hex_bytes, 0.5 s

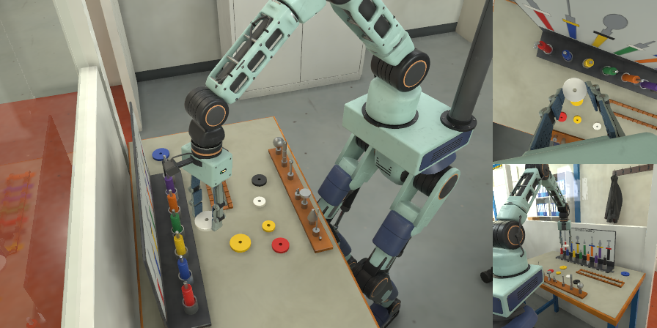R -122 771 686, -9 99 -9, -75 -1 67, 52. Base. Camera 946, -3 67 74, 100 4 0

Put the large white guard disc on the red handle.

CD95B6915800800800A2F800800800
